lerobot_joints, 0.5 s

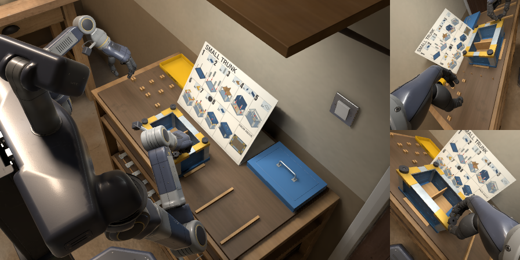R joints 8 32 -65 112 6 -96 47, 390 49 151, -2 3 -100, 95 31 -1, 17, tips 15 28 125, 24 61 126, 7 61 125, -10 43 56, -22 42 51. L joints 92 72 -73 84 99 -81 -52, 416 453 220, -1 -1 -100, -76 65 0, 34, tips 15 -22 124, 24 -72 126, 6 -71 125, -10 -40 66, -22 -39 60. Torso joints 656. Base. Camera -33 -646 1222, 38 53 -76, 81 -59 0
{"right_j1.pos": 7.6, "right_j2.pos": 32.2, "right_j3.pos": -65.2, "right_j4.pos": 111.9, "right_j5.pos": 5.9, "right_j6.pos": -96.5, "right_j7.pos": 46.7, "right_grip.pos": 18, "right_thumb_x.pos": 14.6, "right_thumb_y.pos": 28.3, "right_thumb_z.pos": 124.6, "right_index_x.pos": 23.8, "right_index_y.pos": 60.7, "right_index_z.pos": 125.9, "right_middle_x.pos": 6.6, "right_middle_y.pos": 60.6, "right_middle_z.pos": 125.0, "right_ring_x.pos": -10.5, "right_ring_y.pos": 42.5, "right_ring_z.pos": 55.8, "right_little_x.pos": -21.9, "right_little_y.pos": 41.7, "right_little_z.pos": 51.1, "left_j1.pos": 91.7, "left_j2.pos": 71.9, "left_j3.pos": -73.0, "left_j4.pos": 84.4, "left_j5.pos": 99.1, "left_j6.pos": -81.4, "left_j7.pos": -51.6, "left_grip.pos": 36, "left_thumb_x.pos": 15.2, "left_thumb_y.pos": -22.0, "left_thumb_z.pos": 124.2, "left_index_x.pos": 23.8, "left_index_y.pos": -71.7, "left_index_z.pos": 125.5, "left_middle_x.pos": 5.8, "left_middle_y.pos": -71.1, "left_middle_z.pos": 125.1, "left_ring_x.pos": -10.1, "left_ring_y.pos": -39.9, "left_ring_z.pos": 65.9, "left_little_x.pos": -21.6, "left_little_y.pos": -38.9, "left_little_z.pos": 59.6, "t1.pos": 655.6, "forward.pos": 0.0, "left.pos": 0.0, "turn_left.pos": 0.0}

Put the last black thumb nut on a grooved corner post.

{"right_j1.pos": 8.6, "right_j2.pos": 30.6, "right_j3.pos": -66.3, "right_j4.pos": 111.3, "right_j5.pos": 4.6, "right_j6.pos": -94.8, "right_j7.pos": 46.3, "right_grip.pos": 2, "right_thumb_x.pos": 16.3, "right_thumb_y.pos": 37.6, "right_thumb_z.pos": 122.6, "right_index_x.pos": 22.5, "right_index_y.pos": 53.6, "right_index_z.pos": 123.8, "right_middle_x.pos": 6.4, "right_middle_y.pos": 57.7, "right_middle_z.pos": 123.7, "right_ring_x.pos": -10.6, "right_ring_y.pos": 42.5, "right_ring_z.pos": 55.7, "right_little_x.pos": -21.5, "right_little_y.pos": 41.7, "right_little_z.pos": 51.1, "left_j1.pos": 91.7, "left_j2.pos": 71.9, "left_j3.pos": -73.0, "left_j4.pos": 84.4, "left_j5.pos": 99.1, "left_j6.pos": -81.4, "left_j7.pos": -51.6, "left_grip.pos": 36, "left_thumb_x.pos": 15.7, "left_thumb_y.pos": -22.1, "left_thumb_z.pos": 124.1, "left_index_x.pos": 23.8, "left_index_y.pos": -71.6, "left_index_z.pos": 125.5, "left_middle_x.pos": 5.9, "left_middle_y.pos": -70.7, "left_middle_z.pos": 125.2, "left_ring_x.pos": -10.1, "left_ring_y.pos": -40.0, "left_ring_z.pos": 66.0, "left_little_x.pos": -21.4, "left_little_y.pos": -38.8, "left_little_z.pos": 59.6, "t1.pos": 655.6, "forward.pos": 0.0, "left.pos": 0.0, "turn_left.pos": 0.0}
